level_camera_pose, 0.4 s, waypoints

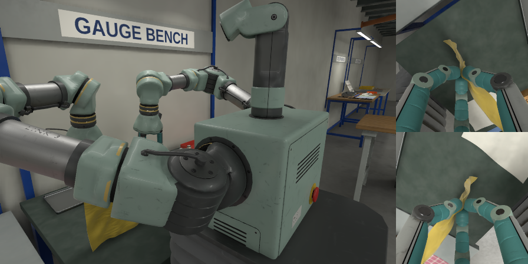R -174 285 753, -11 99 9, 74 14 -66, 4, tips 0 -9 147, 8 6 147, -9 6 147. L -309 285 600, -11 99 10, -74 -14 66, 4, tips 0 10 147, 9 -6 147, -8 -6 146. Base. Camera 1372, 0 26 97, 100 0 0
R456571438489599509574514434004t500500500i500500500m500500500 L423571400489599510426486566004t500500500i500500500m500500500 B500500500

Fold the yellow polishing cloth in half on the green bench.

R457562438488599512574517435002t500503499i500499500m501499500 L423562400488599512426483565002t500498499i500501500m500501500
